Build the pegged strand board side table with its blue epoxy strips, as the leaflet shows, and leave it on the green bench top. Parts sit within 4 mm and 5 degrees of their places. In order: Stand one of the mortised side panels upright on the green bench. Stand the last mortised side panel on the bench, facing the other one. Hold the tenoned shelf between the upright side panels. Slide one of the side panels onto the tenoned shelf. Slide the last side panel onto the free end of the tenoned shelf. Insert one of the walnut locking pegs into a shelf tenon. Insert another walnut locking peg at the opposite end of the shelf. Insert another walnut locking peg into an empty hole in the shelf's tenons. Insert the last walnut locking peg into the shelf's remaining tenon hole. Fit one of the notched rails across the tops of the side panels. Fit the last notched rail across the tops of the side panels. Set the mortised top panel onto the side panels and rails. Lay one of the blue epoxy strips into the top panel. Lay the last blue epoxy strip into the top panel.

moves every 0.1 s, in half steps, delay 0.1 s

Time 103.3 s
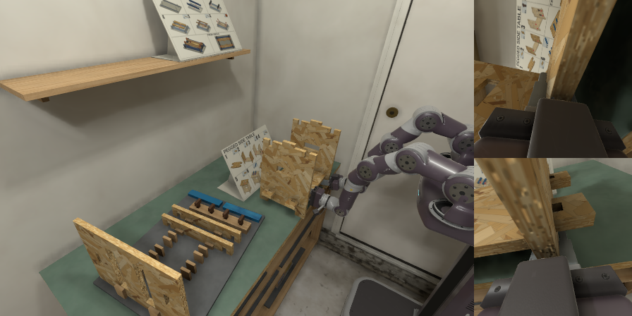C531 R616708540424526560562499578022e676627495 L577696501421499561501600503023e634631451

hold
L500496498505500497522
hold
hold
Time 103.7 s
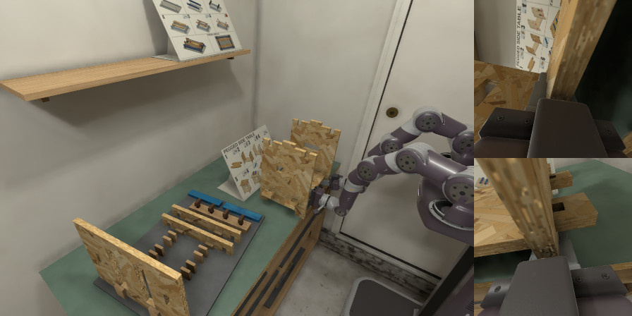C531 R616708540424526559561500579022e676627496 L577696501421499561501600504041e634630451

hold
hold
hold
hold
L531498474500500500510
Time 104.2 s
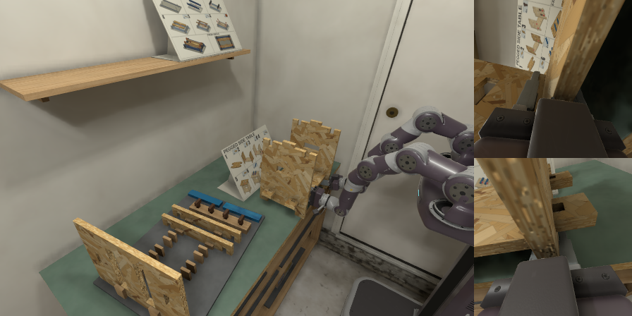C531 R616708540424526559561500579022e676627496 L577696501421499561502600505045e634631450

L561498451
L574498442e529490509
L571498443502500500500e530496513
L560500448505498497500e529500509
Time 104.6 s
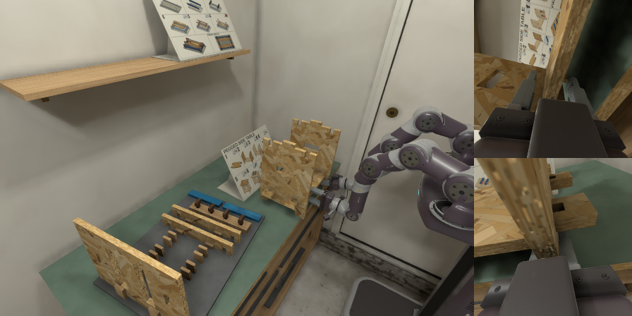C531 R616708540424526559561500579022e676627496 L591696491421499561503600505055e639628452

L546502453510498492500
L523502464518496486500
L504502474522496478500
L495502478524496475500
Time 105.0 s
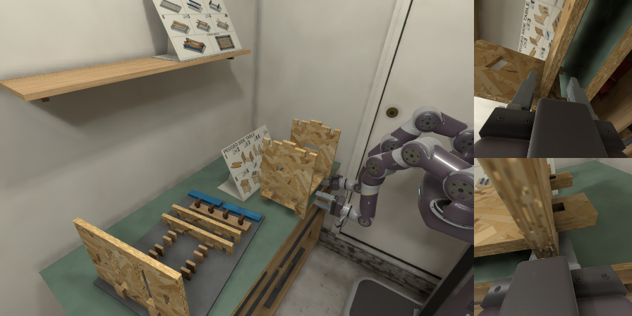C531 R616708540424525559561500579022e676627496 L597697483420501560513598516055e643628453

L493504478525494473500
L493502480527494474500
L492502482527494474500
L490502481525494473500
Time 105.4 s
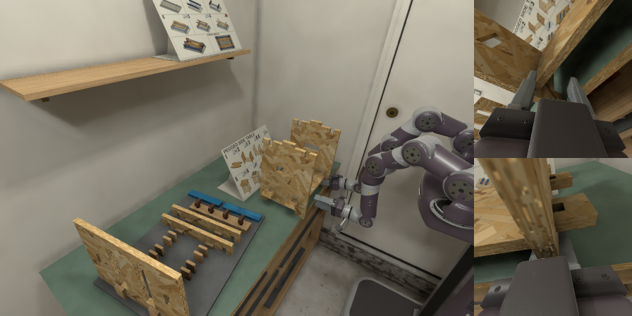C531 R616708540423525559561500579022e676627496 L595698479418506557531588535055e641626451

L490502481525496473500
L493504480525496473500
L493504480527494474500
L492504482525494473500
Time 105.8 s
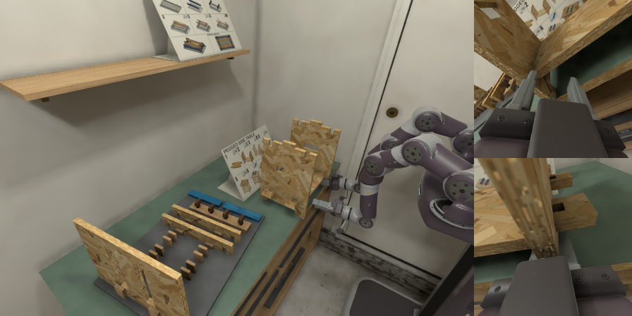C531 R616708540423525559561500579022e676627496 L593699476418511556545572552055e638624450

L492504482525496473500
L492502482527496474500
R501498496 L492502482527496474500
L494502482525494473500
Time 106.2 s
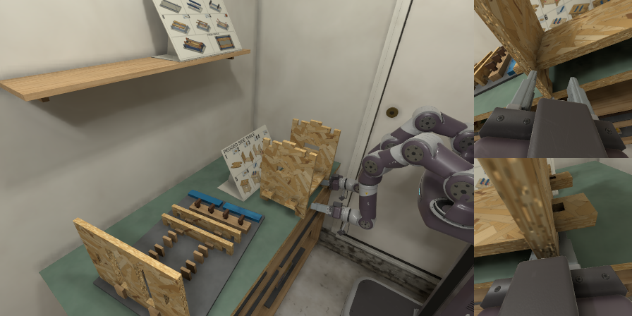C531 R616708540423525559561500579022e676627496 L592700472419516556556550566055e634622447

L492502482525494473500
L494504482525496473500
L492504482525496473500
L492502482525496473500
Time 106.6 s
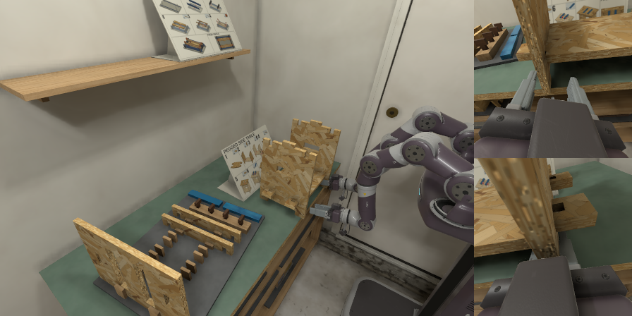C531 R616708540423525559561500579022e676628496 L590701469421522557561525575055e630620444

L492502484524496475500
L485506492522496478500
L476508505516496483500
L465510518509498490500
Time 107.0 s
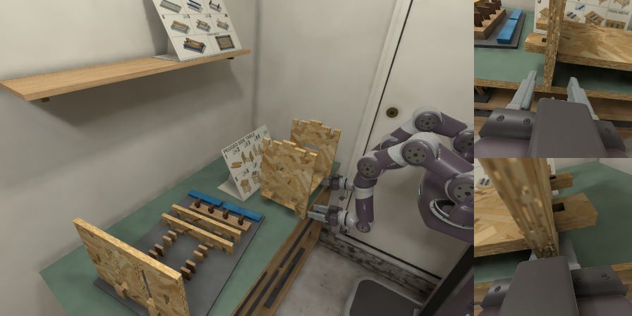C531 R616708540423525559561500579022e676628496 L586702467423525559561502579055e626620440

L456514531
L450514537
L449514539500500500500
L451514540
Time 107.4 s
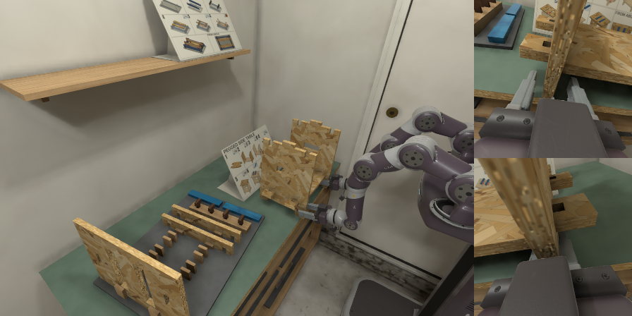C531 R616708540423525559561500579022e676627496 L576706475423525559561500579055e622622440

L454514536
L473506520
hold
L500498498
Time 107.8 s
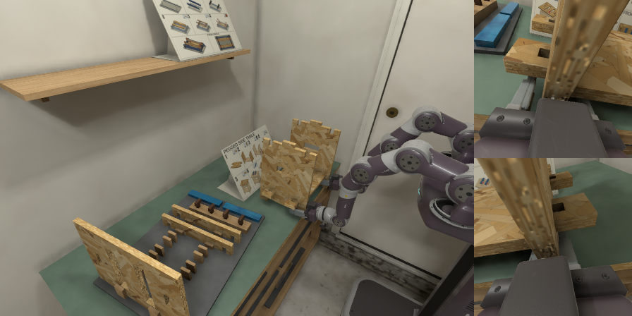C531 R616708539423526559561500579022e676627496 L569708480423526559561500579055e621625440

hold
L500498500500500500460
L502498499500500500460
L502498499500500500460
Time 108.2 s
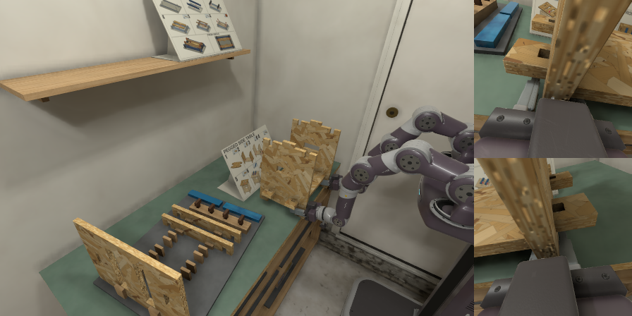C531 R616708539424526559561500579022e676627496 L569708480423526559561500580022e621625439

L504498501500500500478
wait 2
R498498493 L505498503500504500500
R496498491500498498500 L507498506500506502500
R491498494502498499500 L504500509
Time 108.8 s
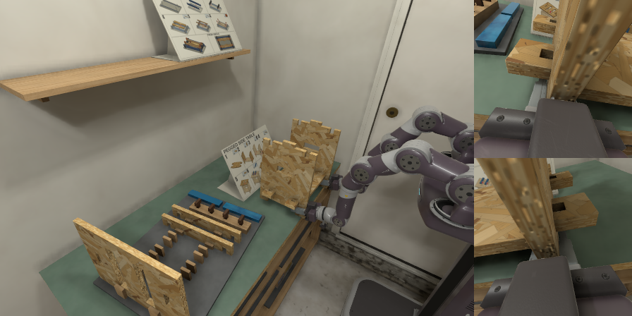C531 R616708539424526559561500579022e676627496 L569708480423526559561501579022e621625439

R486498497 L499500514
R481498502 L493500519
R476498507 L489500522498504501500
L494500517498504501500
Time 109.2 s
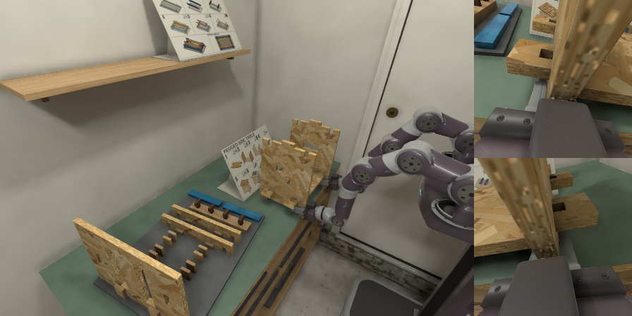C531 R615708540424526559561500579022e676628496 L568708481424526559561500579022e621625439

hold
hold
R488498499 L502498511
R485498503 L497498512
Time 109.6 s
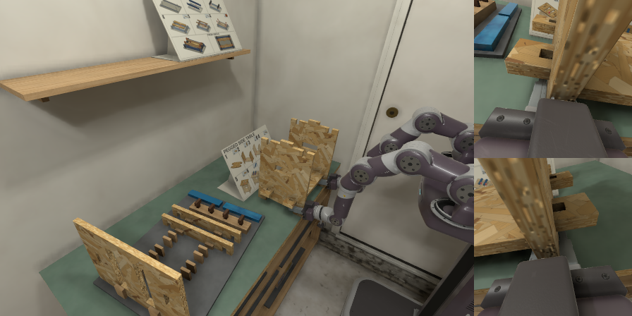C531 R614708541424526559561500579022e675628496 L566708481424526559561501579022e620626439

R484498506 L492498515500502500500
R484498506 L491498512
R486498507500500500500 L491498510
R490498506 L492498508
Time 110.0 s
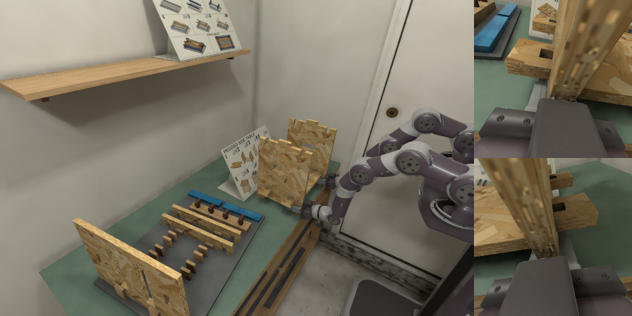C531 R611708543424526559561500579022e675629497 L564708483423526559561500579022e620626439

R493498504
hold
hold
hold
R495498503500498498528 L497498503500500500528
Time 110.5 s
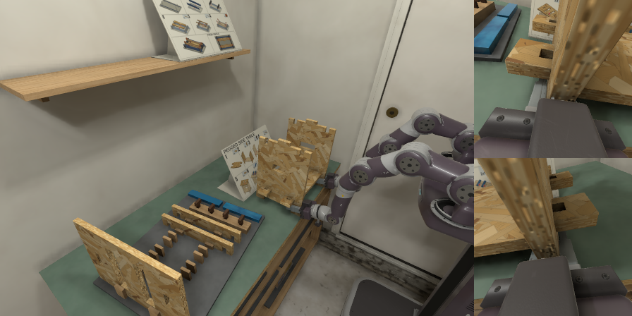C531 R611708543424526560562500579022e675629497 L564708483423526559561501579022e620626439

hold
R496498501500500500500
hold
hold
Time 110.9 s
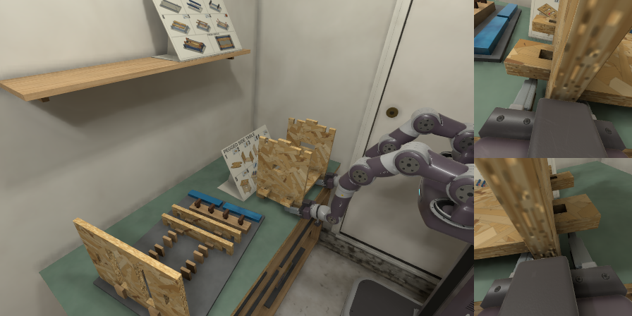C531 R610708543424526559561500579050e675629497 L563708484423526559561501579050e620626439

hold
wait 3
R530488476 L528490478
R561478453 L555480458
R576472442 L568476446
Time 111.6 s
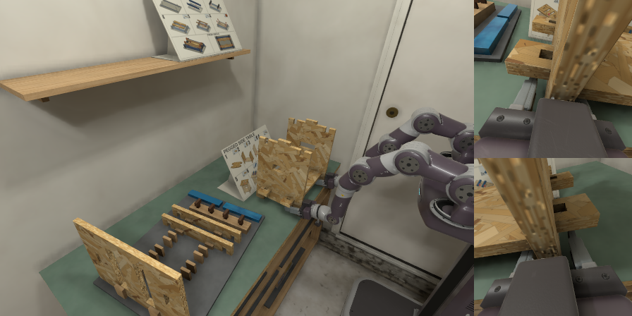C531 R614707540424526559561500579050e676625495 L567707481423526559561501579050e621623439

R575470444500500500500 L568474446
R567460450497498495500 L564468447499502498500
R562446457492494490500 L557458450496502493500
R555428466488492483500 L550444452491504487500
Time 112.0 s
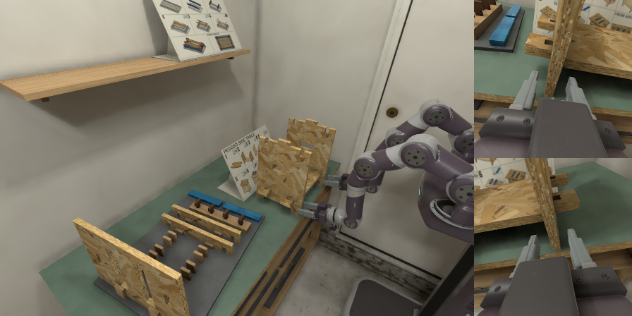C531 R627701530424528559561499579050e678617492 L580702471424527559562501579050e622618439

R552416473485490478500 L546430455486506482500
R546422478481492475500 L541424458484506480500
R544436480480496473500 L538428460482504479500
R541450483478498470500 L532442462479502476500
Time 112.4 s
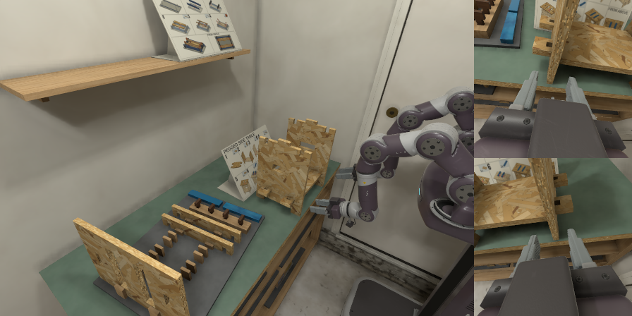C531 R640684523427549549556500583050e686584493 L590687461431544558565500576050e623590434

R539462485479500468500 L526458467477500474500
R539468485479502466500 L524466469478498472500
R539466485477502466500 L524468469476498472500
R539464485477504468500 L524468467476498472500
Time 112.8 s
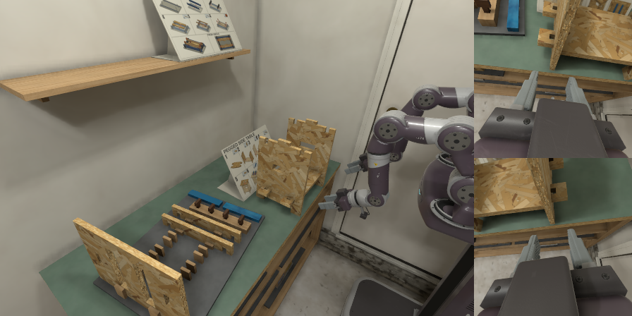C531 R648676520442571539556500583050e692565490 L596678455442565549564499576050e626569429

R539466483479504468500 L524468467475498474500
R541464483477502468500 L524466469476498472500
R541464483477502468500 L526466469476498472500
R541464485477504468500 L526466467476496472500
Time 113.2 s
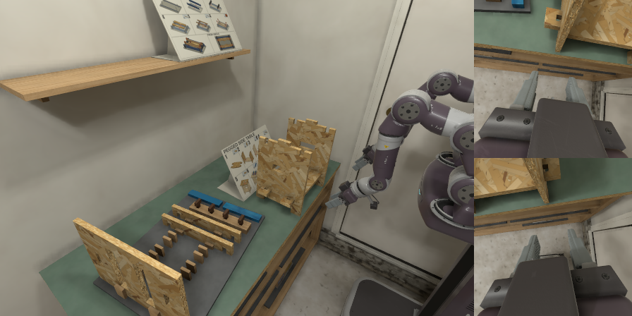C531 R656669517460588527557500582050e698552487 L600672448456582536563500577050e632553423

R539462483477504466500 L526466467476496472500
R541462483477504466500 L526466467478498472500
R539462483476504470500 L527464465476498472500
R526476488484502480500 L527464465476496472500
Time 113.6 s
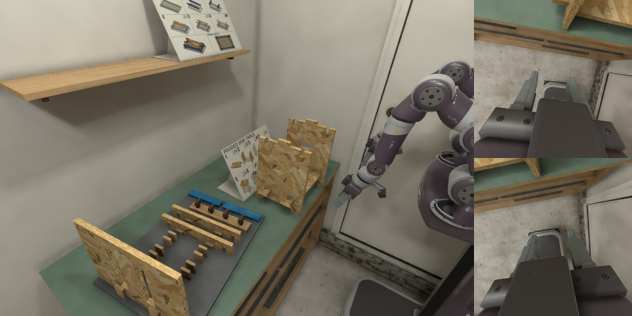C531 R664661513483598513560500580050e702544485 L606665442474594521562500579050e638543417

L525466471478496472500
L515478481486498482500
hold
hold
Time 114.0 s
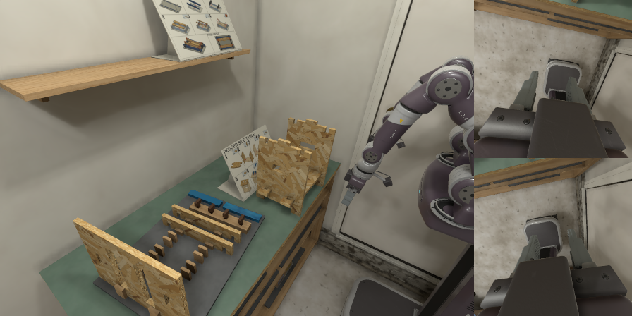C531 R666659512489599508560500580050e702544486 L610659437488599509560500580050e641539414

hold
hold
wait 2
R504500501 L502498499
hold
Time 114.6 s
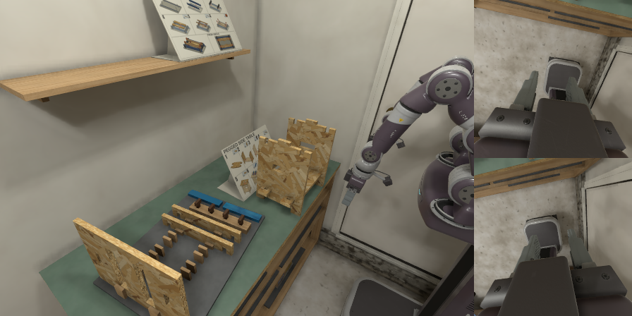C531 R666659512489599508560500580050e702544486 L610660437489599508560500580050e640540414

hold
R500498498
hold
B501502500
B502508500
B505518500
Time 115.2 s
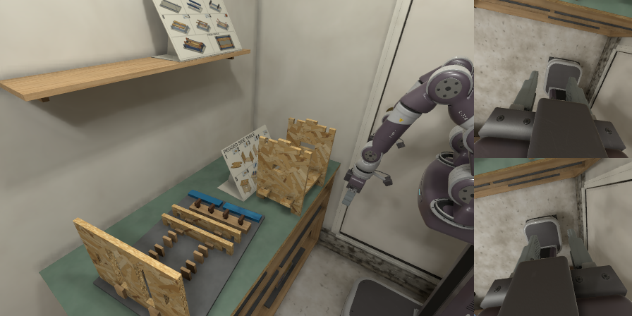C531 R666660512489599508560500580050e701544485 L609659437488599508560500580050e639539413

B508529500
B511539500
B513547499
B515553499
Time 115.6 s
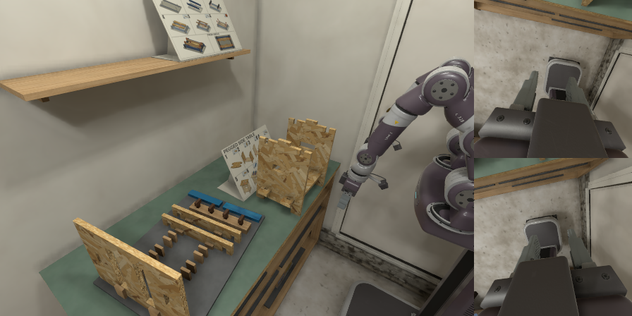C531 R655660504489599508560500580050e688544475 L599659428488599508560501580050e626539403

B516558499
B517562500
B518564500
B519566499
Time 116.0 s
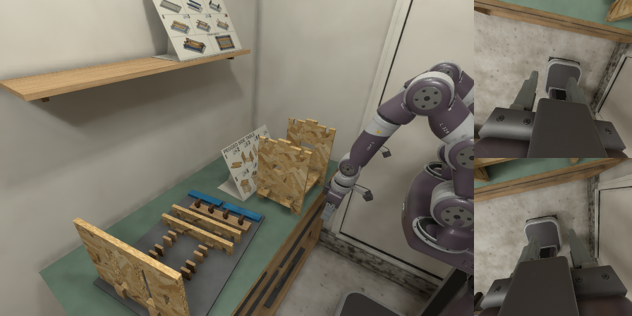C531 R634660488489599508560500580050e667544459 L578659412488599508560500580050e605539387

B519566499
B518564499
B516559500
L506498501500500500500 B515556500
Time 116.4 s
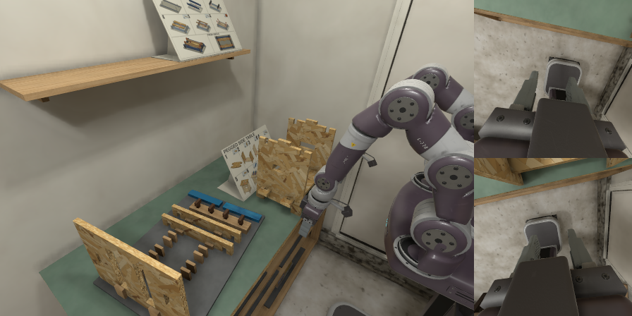C531 R611660470489599508560500580050e644544441 L554660395489599509561500580050e583539370

B514549499
B512541499
B509531500
B506522500
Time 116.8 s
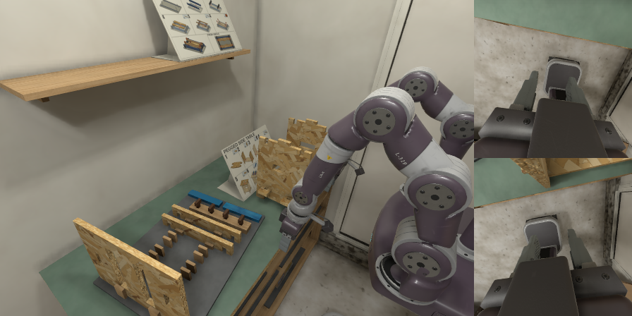C531 R594659457490599509561500580050e629544430 L537660382489599509561500579050e567539359

B503512500
hold
hold
hold
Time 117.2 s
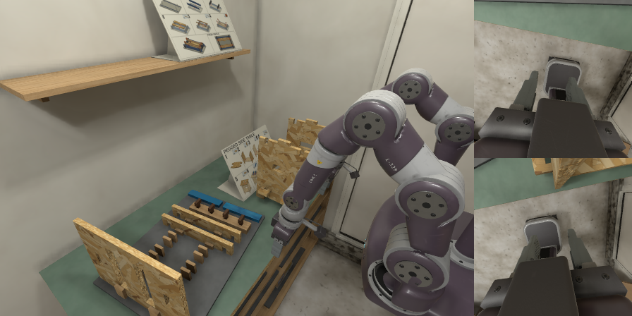C531 R591659455489599508561500580050e627544428 L534660379489599509561500579050e565539357

hold
hold
hold
hold
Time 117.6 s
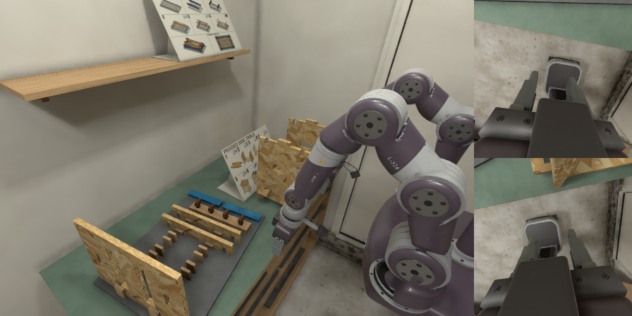C531 R591660455489599508561500580050e627544428 L534660380489599508561500579050e565540357

hold
R482500471500500500512 L502502499499500498512
R460502443499500498500 L503506497495498495500
R449502428
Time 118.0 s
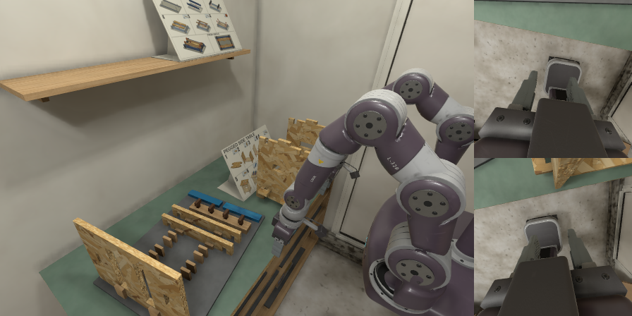C531 R589660451490599508561500580062e624544426 L535660380490599507560500580062e564540358

R449502428
R449502428498498500500 L501498496
R454502434496498499500
R471500456
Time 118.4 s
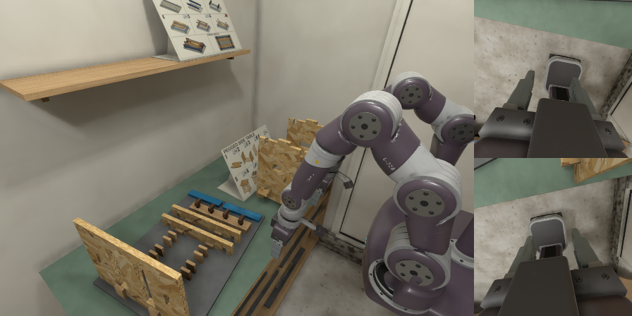C531 R578660437492599508560499580062e618546419 L534661379491599506560500580062e564540358

hold
hold
hold
R502504499 L502502500
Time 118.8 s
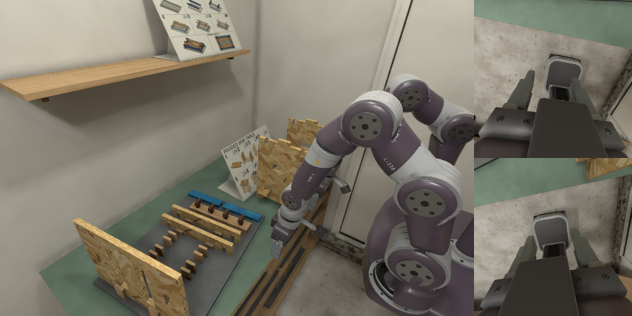C531 R575661433491599506560500580062e617546419 L534661379491599506560500580062e564540358

R502514499e500516500 L502514499e500516500
R502530499e502532499 L502530499e500532498
R502544499e500544500 L502544499e498544500
R500552498e493550502 L502552500e493550504
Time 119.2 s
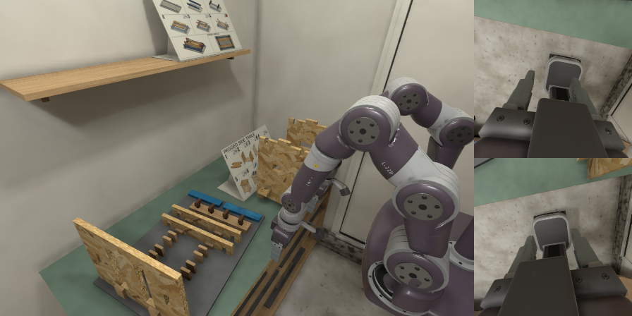C531 R575666433491599506560500580062e617552419 L534666379491599506560500580062e563546358

R500550500e494548501 L502550500e495548503
R502544500e500546500 L502544500e498546500
R502538499e502542499 L502538499e500542498
R502538499e500542500 L502538499e500542498
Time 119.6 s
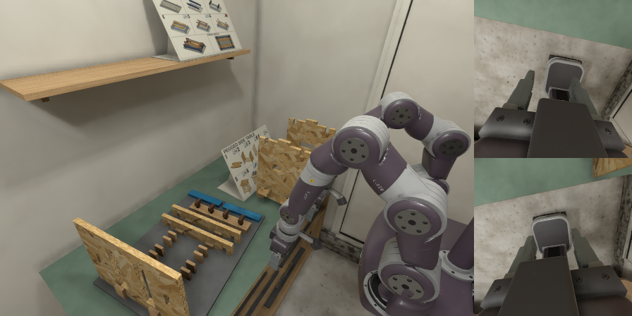C531 R575676433491599506560500580062e617562419 L534676379491599506560500580062e563556359

R502540499e500542500 L502540499e500542498
R502534500e504540499 L500534500e505540495
R500518500e509526498 L500518500e508526494
L502504499
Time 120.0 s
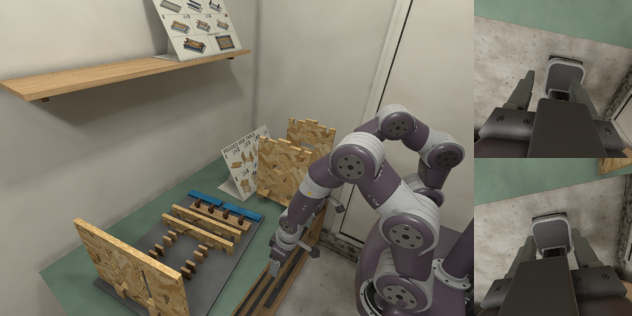C531 R575684433491599506560500580062e617570419 L534684379491599506560500580062e564564358

hold
hold
hold
hold
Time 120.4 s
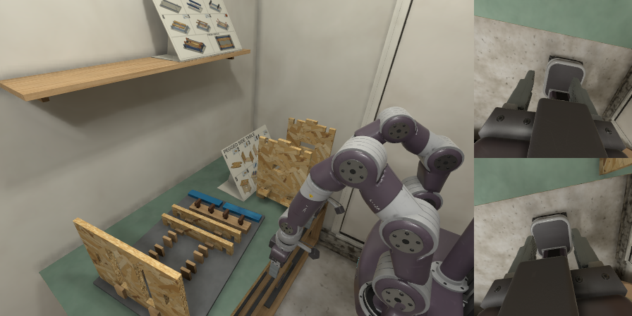C531 R575684433491599506560500580062e618570419 L534684379491599506560500580062e564564358

R457498508504498507500
R411496518509494513500
R388494522511492515500
R386494522510490517500
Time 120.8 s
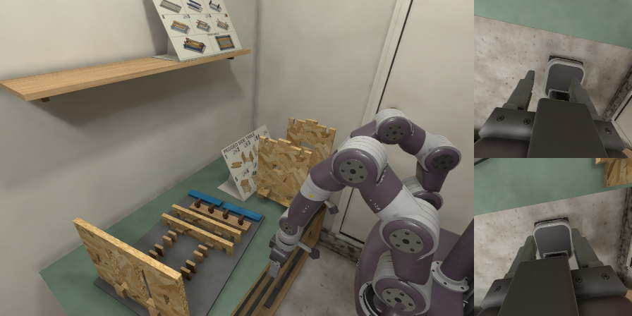C531 R563684435486599510558500582062e611574419 L535684379491599506560500580062e564564358

R388492522512490519500
R390492523512492519500
R390492523512492519500
R390492521512490519500
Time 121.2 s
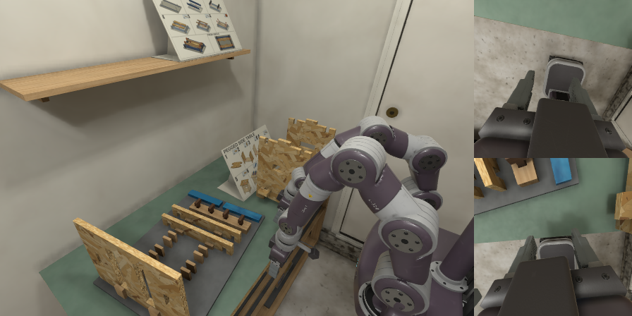C531 R539683440473595516553500585062e601581420 L534684379491599506560500580062e564564358

R388490521512490519500
R396492520510492519500
R435494513
R478496505502498507500
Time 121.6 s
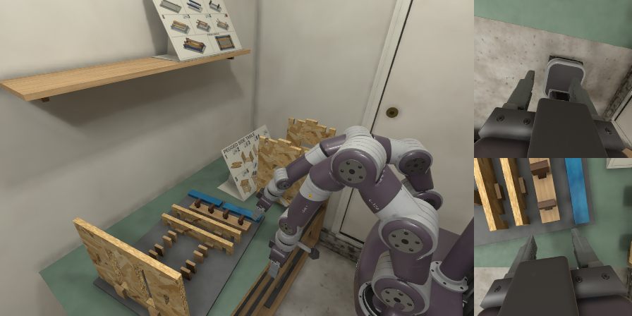C531 R517682444462590521547500588062e593589421 L534684379491599506560500580062e564564358

R498494501
hold
R500502502
R490522508
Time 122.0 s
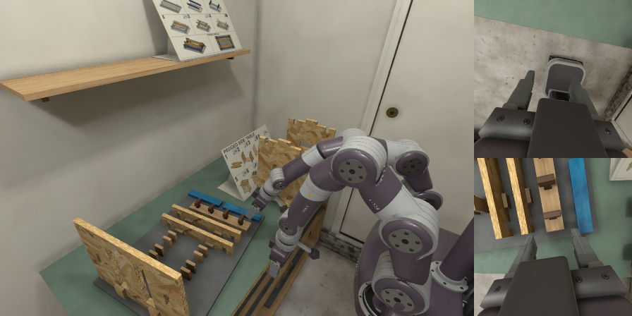C531 R516681445460589521547500588062e593589421 L535684379491599506560500580062e564564358

R480544514
R475554517
R476552515
R481544512
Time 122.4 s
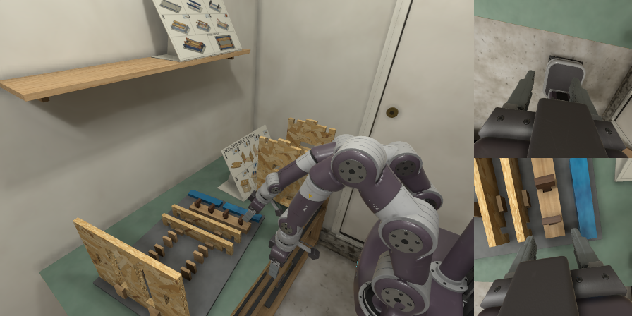C531 R511691448460589521547500588062e587599424 L534684379491599506560500580062e564564358

R486536509501500502500
R490526506
R493520504
R495512503
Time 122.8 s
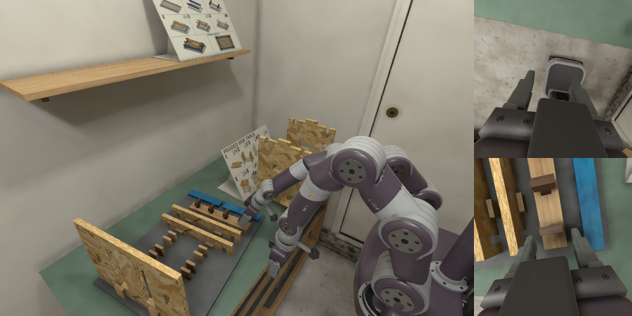C531 R507698450460589521547500588062e584605425 L534684379491599506560500580062e564564358

hold
hold
hold
hold
hold
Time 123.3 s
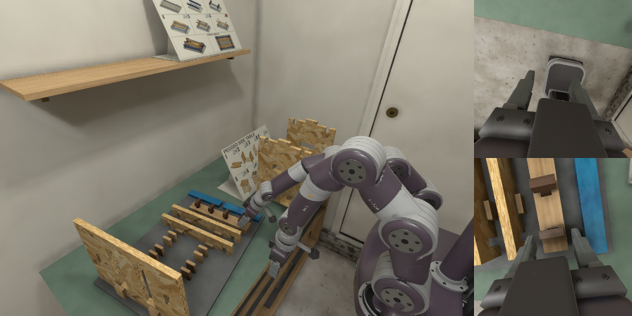C531 R507699450460589522547500588062e584606425 L534684379491599506560500580062e564564358

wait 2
R502496500500500500460
R502496500500500500460
R502498500500500500460
R502500500500500500490
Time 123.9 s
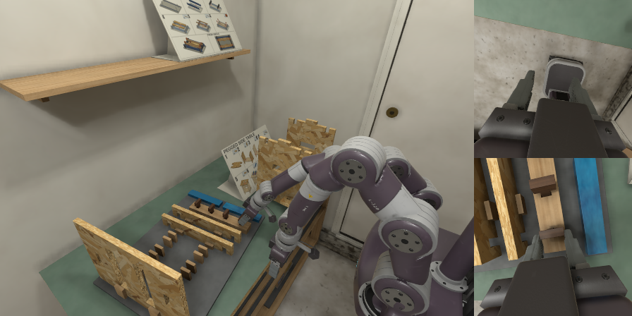C531 R507699450460589522547500588039e584606425 L534684379491599506560500580062e564564358

R502498499500500500490
R502498499500500500490
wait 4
R502480500
R502460500
R507450498
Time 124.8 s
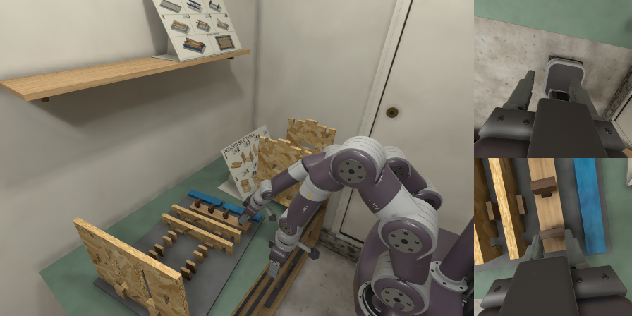C531 R506695450460589522547500588039e584603425 L534684379491599506560500580062e564564358

R518450492
R542444481
R569444471499500498500
R592460469494504490500
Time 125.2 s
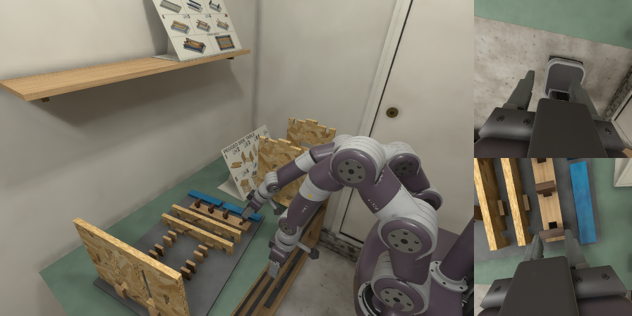C531 R515684446459589521547500588039e592591422 L534684379491599506560500580062e564564358

R604478471491508486500 L501498506
R609492475490508483500 L482496543503498505500
R612500478488508481500 L462496581506496510500
R614502478488508481500 L453494600507494512500
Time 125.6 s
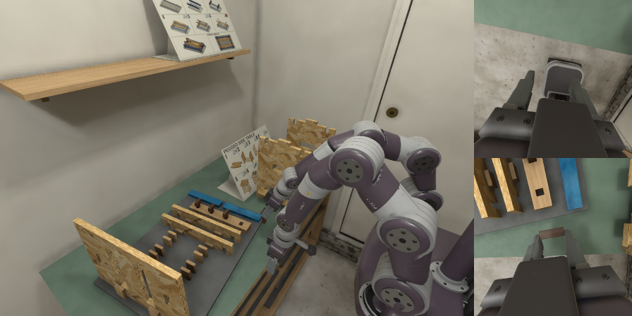C531 R534681441468593518551501586039e600582420 L532684385489599508559500581062e563565359

R614500478488510481500 L453492604509494513500
R615498476490510481500 L455492602509494513500
R615498476490510481500 L455494602509494514500
R615500476488508481500 L453492602509494514500
